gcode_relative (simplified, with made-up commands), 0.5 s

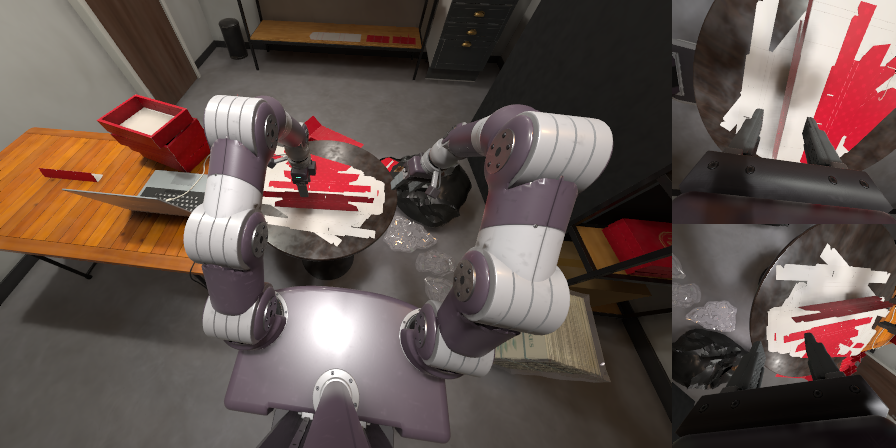R 495 -149 224, 16 33 -93, -22 93 30, 56. L 510 178 157, 4 0 -100, 100 6 4, 56. Camera 10 8 777, 50 6 -86, 12 -99 0

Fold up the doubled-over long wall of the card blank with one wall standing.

T2 G91 G1 X0.6 Y3.1 Z-22.8 A0.1 B-0.4 C-0.5 S46.3
